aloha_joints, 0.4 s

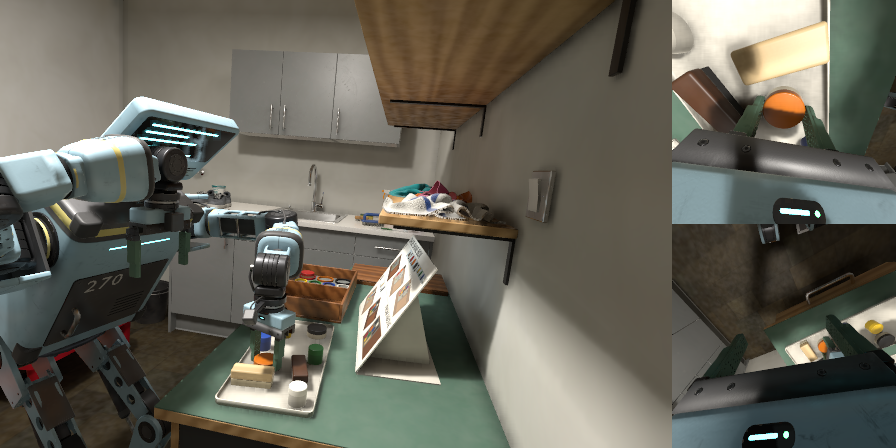R joints 149 31 -80 121 -59 98 -86, 352 -97 1028, 0 0 -100, 0 100 0, 110. L joints 128 10 -100 79 -83 83 -30, 554 12 824, 0 0 -100, -99 13 0, 53. Torso joints 312. Base. Camera 959 -644 1259, -37 92 -15, 92 39 9
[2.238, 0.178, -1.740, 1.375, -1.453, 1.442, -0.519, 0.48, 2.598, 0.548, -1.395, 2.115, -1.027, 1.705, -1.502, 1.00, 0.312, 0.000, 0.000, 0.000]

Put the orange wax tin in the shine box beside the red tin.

[2.317, 0.179, -1.727, 1.374, -1.383, 1.485, -0.528, 0.43, 2.601, 0.548, -1.393, 2.114, -1.025, 1.707, -1.502, 1.00, 0.311, 0.000, 0.000, 0.000]
